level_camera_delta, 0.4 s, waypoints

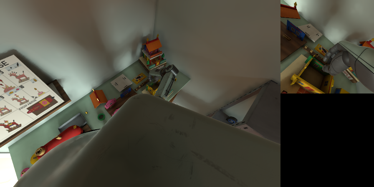R 114 790 577, -2 100 6, -72 -5 69, 14, tips 19 39 149, 31 73 150, 8 73 150, -13 49 79. Base. Head -66 61. Camera 909, 0 87 49, 100 0 0

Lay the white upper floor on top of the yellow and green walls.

R500500500500501502555t498464502i501542498m500528501r499501515
